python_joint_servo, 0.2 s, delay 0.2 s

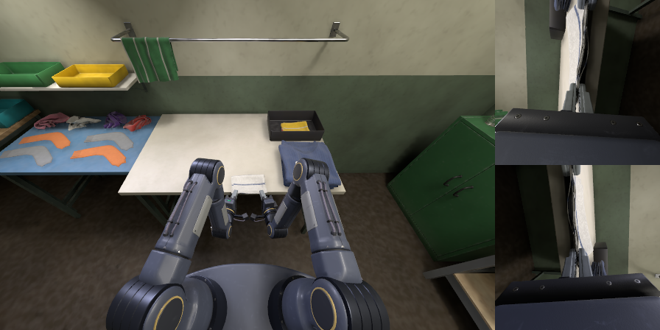R joints 0 87 -5 106 -10 -87 -104, 540 -76 816, 95 23 -22, 23 0 97, 4. L joints -14 90 -14 106 2 -88 -93, 540 62 818, 95 -21 -22, -23 0 -97, 5. Torso joints 592. Base. Head 0 49. Camera 52 0 1603, 66 0 -75, 0 -100 0
right.servo_j([-0.007, 1.518, -0.090, 1.854, -0.166, -1.522, -1.820])
right.gripper.move(0.004)
left.servo_j([-0.243, 1.564, -0.239, 1.843, 0.038, -1.537, -1.617])
left.gripper.move(0.005)
torso.move(0.592)
base.move(0.000, 0.000, 0.000)
head.move(-0.001, 0.851)

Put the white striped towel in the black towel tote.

right.servo_j([-0.066, 1.220, -0.037, 2.005, -0.035, -1.139, -1.820])
left.servo_j([-0.303, 1.259, -0.228, 1.993, 0.041, -1.142, -1.599])
torso.move(0.593)
base.move(0.000, 0.000, 0.001)
head.move(0.001, 0.851)
